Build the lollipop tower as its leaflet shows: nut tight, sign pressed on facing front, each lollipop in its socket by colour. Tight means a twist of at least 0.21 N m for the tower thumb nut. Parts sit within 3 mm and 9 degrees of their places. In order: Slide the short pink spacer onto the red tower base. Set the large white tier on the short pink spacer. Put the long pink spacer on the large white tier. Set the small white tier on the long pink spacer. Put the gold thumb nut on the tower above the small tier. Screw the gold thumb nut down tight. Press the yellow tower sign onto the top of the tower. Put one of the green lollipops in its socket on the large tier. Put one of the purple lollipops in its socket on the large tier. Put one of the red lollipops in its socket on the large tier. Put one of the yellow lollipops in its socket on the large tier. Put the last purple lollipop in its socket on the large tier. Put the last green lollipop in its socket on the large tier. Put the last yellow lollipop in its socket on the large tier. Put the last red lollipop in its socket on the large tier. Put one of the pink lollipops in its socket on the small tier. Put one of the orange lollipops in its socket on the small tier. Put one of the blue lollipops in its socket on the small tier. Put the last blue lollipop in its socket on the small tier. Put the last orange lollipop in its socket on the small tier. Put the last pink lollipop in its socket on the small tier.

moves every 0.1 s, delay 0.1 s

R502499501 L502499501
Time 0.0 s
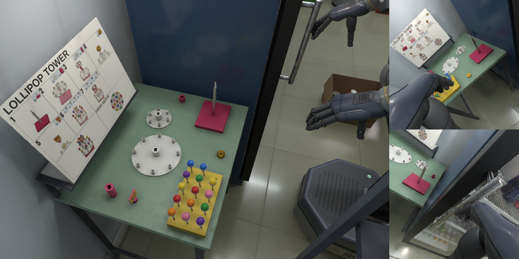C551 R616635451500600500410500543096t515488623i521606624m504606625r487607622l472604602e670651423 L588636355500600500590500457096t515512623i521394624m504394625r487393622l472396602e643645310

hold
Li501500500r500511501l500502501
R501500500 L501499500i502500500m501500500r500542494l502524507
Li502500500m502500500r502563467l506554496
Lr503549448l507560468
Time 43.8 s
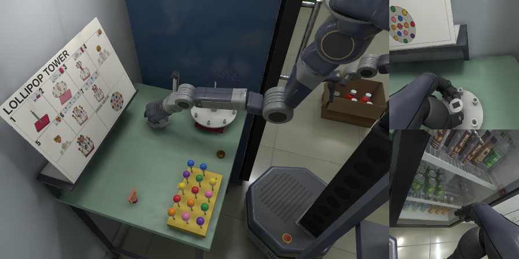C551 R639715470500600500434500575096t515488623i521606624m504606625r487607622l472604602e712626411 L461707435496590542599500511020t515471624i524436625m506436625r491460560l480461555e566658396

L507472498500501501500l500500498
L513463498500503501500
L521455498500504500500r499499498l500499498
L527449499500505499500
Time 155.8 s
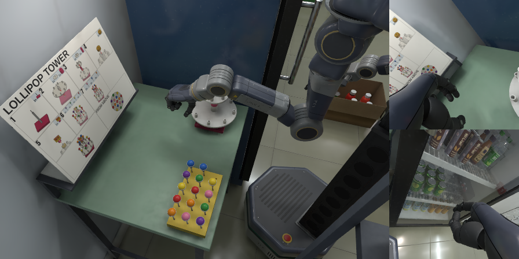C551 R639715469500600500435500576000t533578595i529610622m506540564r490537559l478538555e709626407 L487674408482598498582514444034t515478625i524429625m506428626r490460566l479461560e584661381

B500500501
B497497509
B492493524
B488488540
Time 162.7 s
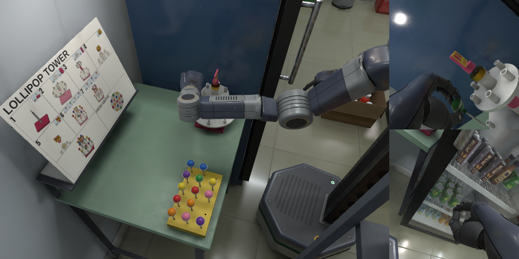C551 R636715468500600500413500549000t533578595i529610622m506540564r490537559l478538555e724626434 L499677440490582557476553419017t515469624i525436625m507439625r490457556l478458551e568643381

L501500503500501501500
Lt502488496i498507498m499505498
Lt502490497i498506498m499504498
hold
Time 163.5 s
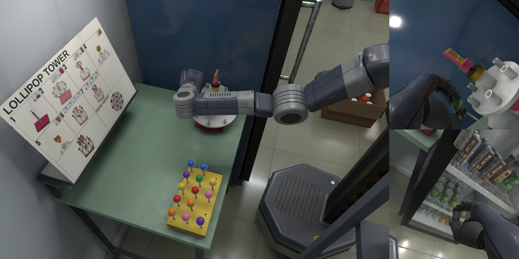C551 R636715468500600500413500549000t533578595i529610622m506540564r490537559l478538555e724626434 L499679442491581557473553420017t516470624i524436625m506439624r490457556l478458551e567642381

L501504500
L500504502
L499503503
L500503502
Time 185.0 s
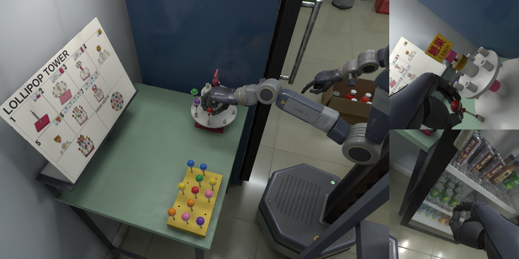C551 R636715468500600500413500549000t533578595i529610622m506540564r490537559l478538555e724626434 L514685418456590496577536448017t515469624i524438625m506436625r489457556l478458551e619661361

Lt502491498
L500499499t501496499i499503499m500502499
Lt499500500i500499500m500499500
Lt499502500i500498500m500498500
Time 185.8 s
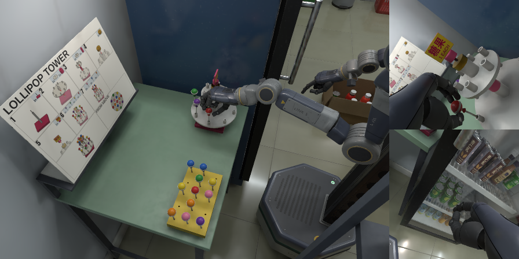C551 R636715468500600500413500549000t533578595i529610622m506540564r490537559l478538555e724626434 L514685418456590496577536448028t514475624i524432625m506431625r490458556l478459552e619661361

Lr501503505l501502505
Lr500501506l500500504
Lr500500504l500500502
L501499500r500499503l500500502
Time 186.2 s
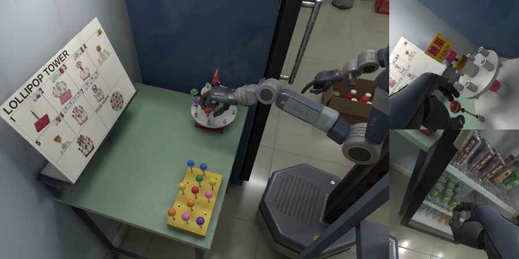C551 R636715468500600500413500549000t533578595i529610622m506540564r490537559l478538555e724626434 L514685418456590496577536448034t514477624i524429625m506429625r490460563l478460557e619661361

Lt501500500r500500502
L502497499r500500502l500500502
L503494498l501500501
L504489497r500500501l501500501
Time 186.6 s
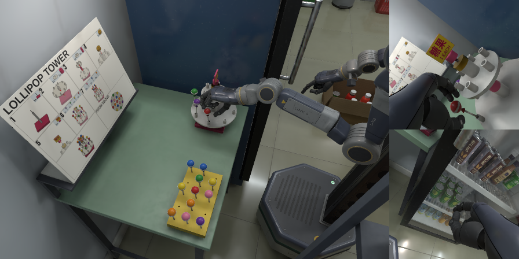C551 R636715468500600500413500549000t533578595i529610622m506540564r490537559l478538555e724626434 L514683417456590496577536448034t515478624i524429625m506429625r490459565l478460559e619661361

L505484496
L504485487503498499500l500501501
L503490474506497498500
L502496459509497498500
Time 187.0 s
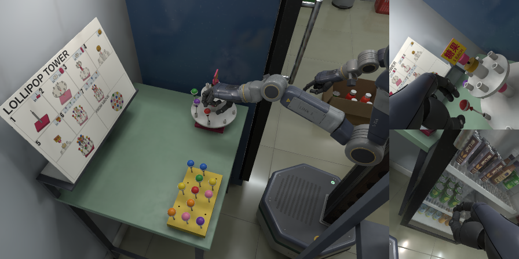C551 R636715468500600500413500549000t533578595i529610622m506540564r490537559l478538555e724626434 L516678411457590499579537452034t515478624i524429625m506429625r490459566l478461560e622661358

L502501446511496498500
L502505439512496498500e524493479
L502507438512496498500
L501509439512496498500
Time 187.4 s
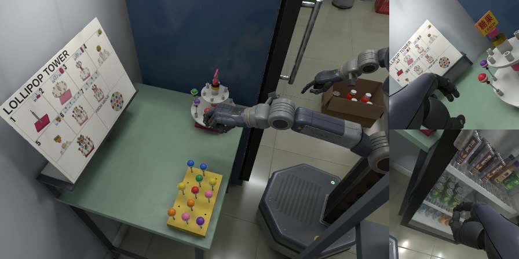C551 R636715468500600500413500549000t533578595i529610622m506540564r490537559l478538555e724626434 L517679386460591513583542463034t515478624i524429625m506429625r490459566l478461560e632658350

L500511439512496499500
L500514441512497500500
L499517441512497500500
L499517450512496500500
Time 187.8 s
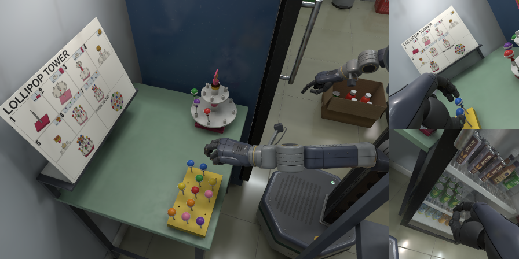C551 R636715468500600500413500549000t533578595i529610622m506540564r490537559l478538555e724626434 L517686360460587527585547476034t515478624i524429625m506429625r490459566l478461560e636656344

L499515464510497501500
L499511480506498501500
hold
L500500500
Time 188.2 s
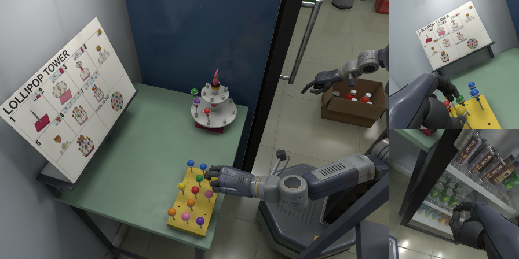C551 R636715468500600500413500549000t533578595i529610622m506540564r490537559l478538555e724626434 L517690350458584534585550483034t515478624i524429625m506429625r490459566l478461560e633657346

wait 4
L500500501
hold
hold
hold
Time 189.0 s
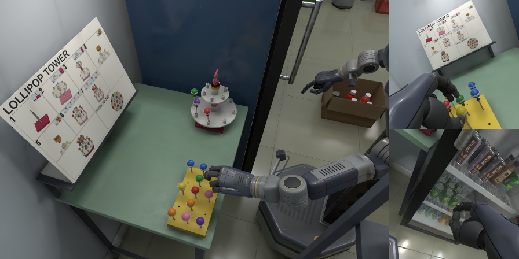C551 R636715468500600500413500549000t533578595i529610622m506540564r490537559l478538555e724626434 L517690350458584534585550483034t515478624i524429625m506429625r490459566l478461560e633657346

L501500501e499501506
Le495504516
Le493506521
Le492506520
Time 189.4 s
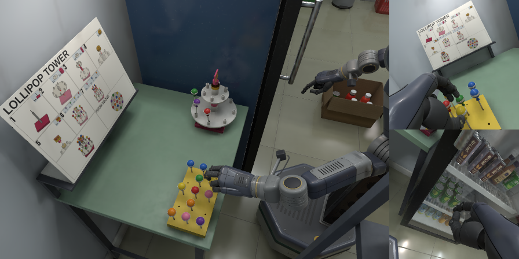C551 R636715468500600500413500549000t533578595i529610622m506540564r490537559l478538555e724626434 L517691350458584534585550484034t515478624i524429625m506429625r490459566l478461560e632658352

hold
hold
hold
Le496502509
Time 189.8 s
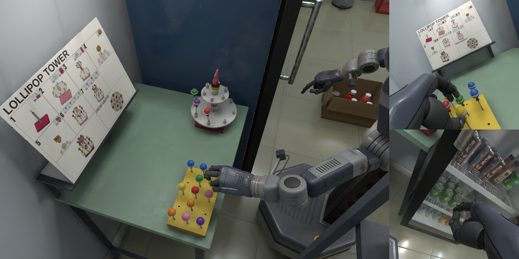C551 R636715468500600500413500549000t533578595i529610622m506540564r490537559l478538555e724626434 L517691350458584534585549483034t515478624i524429625m506429625r490459566l478461560e631659354

Le492503517
Le491503518
Le491502515
Le493502512
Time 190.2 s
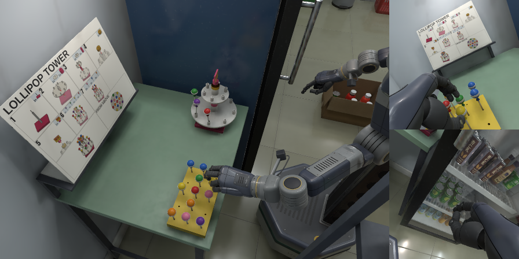C551 R636715468500600500413500549000t533578595i529610622m506540564r490537559l478538555e724626434 L517691350458584534585550484034t515478624i524429625m506429625r490459566l478461560e627660362

hold
Le495501507
hold
Le495500506
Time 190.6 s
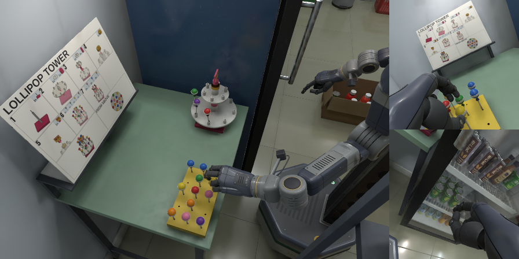C551 R636715468500600500413500549000t533578595i529610622m506540564r490537559l478538555e724626434 L517691350458584534585550483034t515478624i524429625m506429625r490459566l478461560e625661365

hold
Le496500505
hold
hold
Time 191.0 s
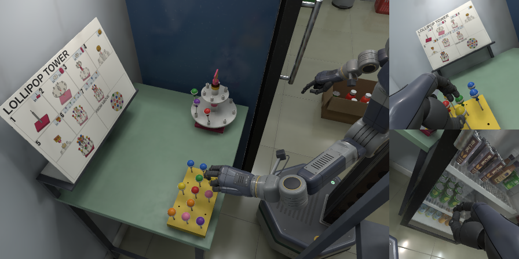C551 R636715468500600500413500549000t533578595i529610622m506540564r490537559l478538555e724626434 L517690350458584534585550484034t515478624i524429625m506429625r490459566l478461560e624661367

Le497501503
hold
L500500499t500498500i500503500m500503500
L497508501t500490500i500511500m500511500
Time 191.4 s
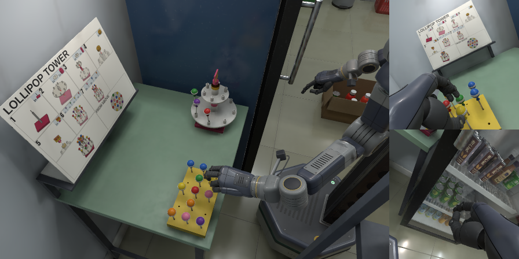C551 R636715468500600500413500549000t533578595i529610622m506540564r490537559l478538555e724626434 L517691350458584534585550483033t515477624i524429625m506429625r490459566l478461560e623661368

L493517501501500500500t500496499i499502499m500502499
L493516501t500499500i500502500m500502500
L495509501t500497500i500504500m500504500
Lt500498500i500504500m500504500
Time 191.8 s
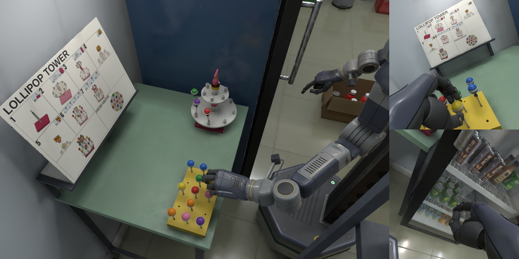C551 R636715468500600500413500549000t533578595i529610622m506540564r490537559l478538555e724626434 L514697350458584535585550484022t515472624i524435626m506435625r490459566l478461560e620661367

Lt500496500i500504500m500504500
L501500500t500496499i499502499m500502499
Lt501490497i499505498m500504498r500500498l501499498
Lt501484495i499508497m500507496r500500497
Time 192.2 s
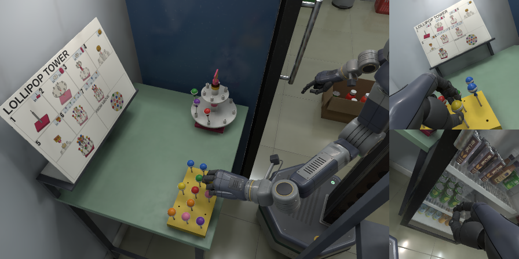C551 R636715468500600500413500549000t533578595i529610622m506540564r490537559l478538555e724626434 L514697351458584535585550484018t515471624i524437625m506437625r490459565l479461559e620661367

Lt501485496m500507497r500500497l501500497
L500496500r500500497l501500497
L500492500r500500497
L500485500r500500497l500500498
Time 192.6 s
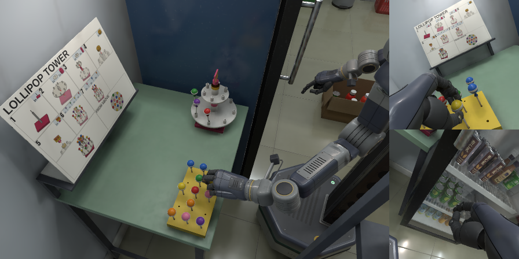C551 R636715468500600500413500549000t533578595i529610622m506540564r490537559l478538555e724626434 L514695350458584535585550484017t515470624i524438625m507438625r490460561l479460555e620661367

L501479501r500500497l500500498
L503478508500497501500
L506480519500494502500r500499497l500499498e526496505
L510482533500491502500
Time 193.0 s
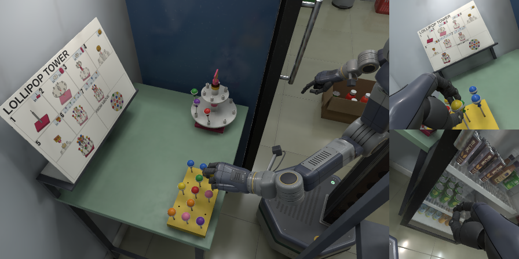C551 R636715468500600500413500549000t533578595i529610622m506540564r490537559l478538555e724626434 L515685356454583531585551489017t515470624i524438625m507438625r490459558l479460553e626660368

L513483544500489502500
L514486552500491502500r499499499l500499499
L514488553500491502500
L513490550500492502500e526487516
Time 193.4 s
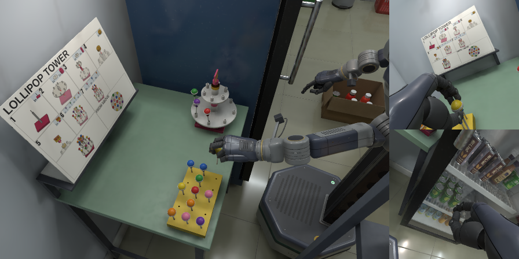C551 R636715468500600500413500549000t533578595i529610622m506540564r490537559l478538555e724626434 L521680378448582524585553501017t515470624i524438625m507438625r490458557l478459552e645655369

L511492547500493502500r500499499l500499499
L510494547500494502500
L510494548500495502500
L510494547500495501500
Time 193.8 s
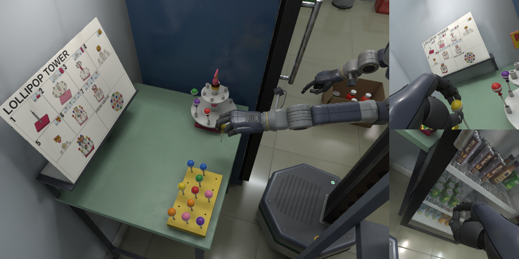C551 R636715468500600500413500549000t533578595i529610622m506540564r490537559l478538555e724626434 L525677396445581519583555509017t515470624i524438625m507438625r490457556l478458551e652647387

L510496549500495501500
L510498548500495501500
L508500537499496501500
L505502524500497501500
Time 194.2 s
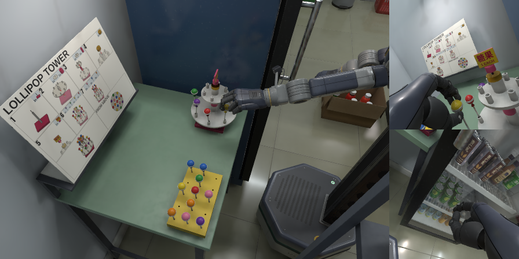C551 R636715468500600500413500549000t533578595i529610622m506540564r490537559l478538555e724626434 L529676416442581514582556515017t515470624i524438625m507438625r490457556l478458551e654631410

L502502511
hold
hold
hold
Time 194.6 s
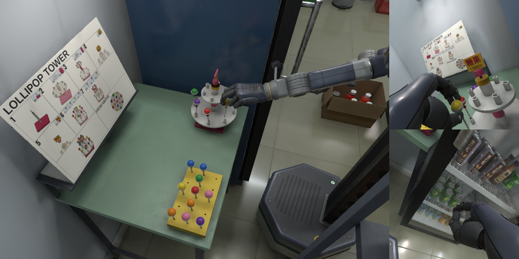C551 R636715468500600500413500549000t533578595i529610622m506540564r490537559l478538555e724626434 L529677419442580514581556516017t515470624i524438625m507438625r490457556l478458551e654629412

hold
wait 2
L500500498t502485495m499506498r500499500
hold
hold
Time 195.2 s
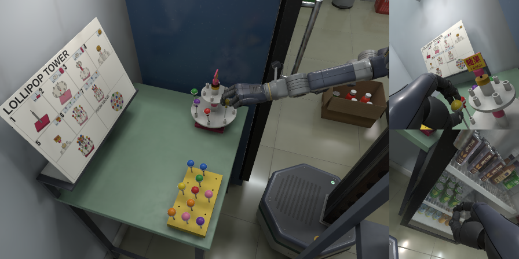C551 R636715468500600500413500549000t533578595i529610622m506540564r490537559l478538555e724626434 L529677418442580514581556516016t515469624i524438625m506438625r490457556l478458551e654629412

hold
L501501500
L502503500
L503504501
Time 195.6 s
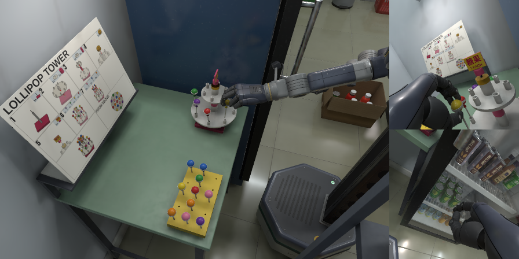C551 R636715468500600500413500549000t533578595i529610622m506540564r490537559l478538555e724626434 L529677418442580514581556516016t515469624i525438625m506438625r490457556l478458551e654629411

L502504501
L501505501500500500500
L500506500
L499505498
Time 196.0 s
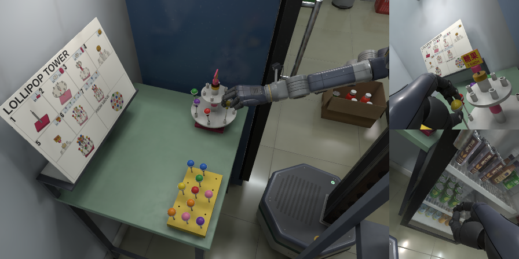C551 R636715468500600500413500549000t533578595i529610622m506540564r490537559l478538555e724626434 L530680419442580513581556516016t515469624i525438625m506438625r490457556l478458551e654630411

L498504498
L498504499
L500505499
L501505499
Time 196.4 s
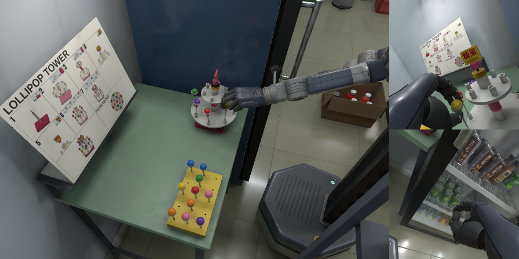C551 R636715468500600500413500549000t533578595i529610622m506540564r490537559l478538555e724626434 L529681419442580514581556516016t516468624i525437625m506438625r490457556l478458551e653631410

L501507500
L501509500t501488496i497510497
L499500499500500500500
L498496499500500500500
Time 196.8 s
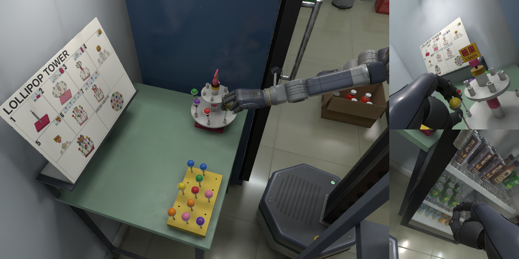C551 R636715468500600500413500549000t533578595i529610622m506540564r490537559l478538555e724626434 L530682419441580514581557516002t517460621i522444623m506442623r490457556l478458551e653632409

Lt500496499i500502500m500503499
hold
Lt500496499i500502500m500503499
Lt500494499i500503500m500504499
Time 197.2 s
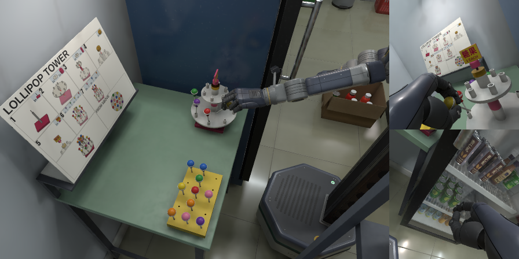C551 R636715468500600500413500549000t533578595i529610622m506540564r490537559l478538555e724626434 L529682419441580513581557516001t517459621i523444624m506443623r490457556l478458551e653632410

Lt500496499
L501497500t499501501i500501500m500501500
L502493500500500499500t499503501i500499500
L501488500t499504502m500500501r500501502l501501502
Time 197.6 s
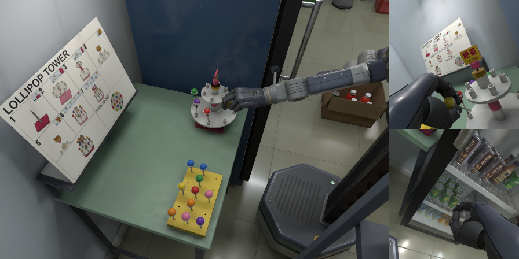C551 R636715468500600500413500549000t533578595i529610622m506540564r490537559l478538555e724626434 L530680419442580513581556516002t516461622i523445624m506443624r490457556l478458551e654630411

L500484500t499502501i500499501r500501503
L500486499t499501501i500497501m500498500r500501503l501501503
L500492499r500501503l501501502
L500496499t500501500m500498500l500501502
